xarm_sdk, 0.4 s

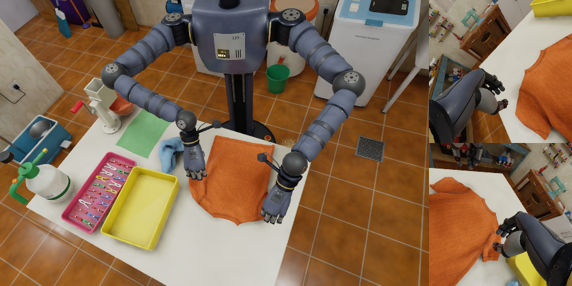R 570 -66 1012, -6 0 -100, 97 26 -6, 19, tips 15 30 124, 21 64 125, 4 64 125, -13 64 122, -28 66 109. L 690 192 987, 0 1 -100, -89 45 0, 19, tips 15 -30 124, 21 -64 125, 4 -64 125, -13 -64 122, -28 -66 109. Base. Camera 968 147 1879, -51 -18 -84, -15 98 -12
right.set_servo_cartesian([569.6, -66.1, 1011.8, -176.8, -0.8, 104.8])
right.set_gripper_position(167)
right.move_thumb(15.4, 29.8, 124.4)
right.move_index(20.7, 63.5, 125.3)
right.move_middle(3.9, 64.0, 125.3)
right.move_ring(-12.6, 64.3, 121.8)
right.move_little(-27.7, 65.9, 108.8)
left.set_servo_cartesian([689.6, 192.0, 987.3, -180.0, 0.5, -116.5])
left.set_gripper_position(169)
left.move_thumb(15.1, -29.8, 124.2)
left.move_index(21.1, -64.1, 125.1)
left.move_middle(4.0, -63.6, 125.4)
left.move_ring(-12.6, -64.0, 121.6)
left.move_little(-27.9, -66.5, 109.2)
base.move(0.0, 0.0, 0.0)

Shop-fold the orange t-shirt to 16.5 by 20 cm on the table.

right.set_servo_cartesian([558.1, -63.6, 1013.1, -177.9, 0.0, 105.9])
right.set_gripper_position(171)
right.move_thumb(15.4, 29.7, 124.9)
right.move_index(20.7, 63.3, 125.3)
right.move_middle(3.7, 64.5, 125.4)
right.move_ring(-12.6, 64.5, 121.8)
left.set_servo_cartesian([686.2, 195.2, 987.5, -179.9, -0.2, -116.0])
left.set_gripper_position(171)
left.move_thumb(15.2, -30.0, 124.2)
left.move_index(21.0, -64.3, 124.6)
left.move_middle(3.9, -63.4, 125.3)
left.move_ring(-12.6, -64.2, 121.7)
left.move_little(-27.8, -66.5, 109.3)
